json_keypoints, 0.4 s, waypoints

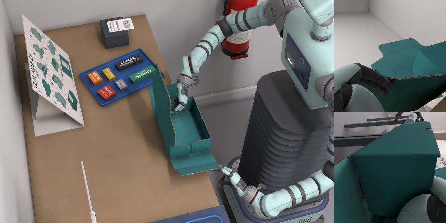R 533 -117 822, 66 9 -75, 5 98 17, 0, tips 8 34 103, 18 45 105, 3 44 106. L 457 222 830, 62 -67 -41, -28 29 -91, 61, tips 12 -2 104, 18 -76 105, 3 -76 105. Base. Camera 921 1069 2307, -19 -61 -77, -96 28 2
{"right": {"points": [453.9, -128.3, 912.3, 532.1, -127.1, 820.8, 533.2, -107.4, 824.1], "thumb": [8.1, 33.9, 103.2], "index": [18.0, 44.8, 104.9], "middle": [2.6, 44.0, 105.7]}, "left": {"points": [381.7, 301.9, 878.5, 445.2, 233.6, 792.7, 467.8, 209.7, 867.0], "thumb": [12.2, -2.4, 104.3], "index": [17.6, -76.3, 105.3], "middle": [3.2, -76.2, 105.0]}, "base": [0.0, 0.0, 0.000]}

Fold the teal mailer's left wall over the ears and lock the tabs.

{"right": {"points": [454.8, -128.5, 901.7, 533.3, -127.9, 810.4, 534.3, -108.2, 813.6], "thumb": [13.9, 45.5, 99.2], "index": [17.4, 38.0, 102.2], "middle": [3.5, 37.7, 102.7]}, "left": {"points": [424.6, 283.4, 925.0, 461.8, 203.4, 833.9, 478.0, 169.8, 906.9], "thumb": [12.3, -2.3, 104.3], "index": [17.6, -76.9, 105.2], "middle": [3.2, -77.1, 104.9]}, "base": [0.0, 0.0, 0.001]}
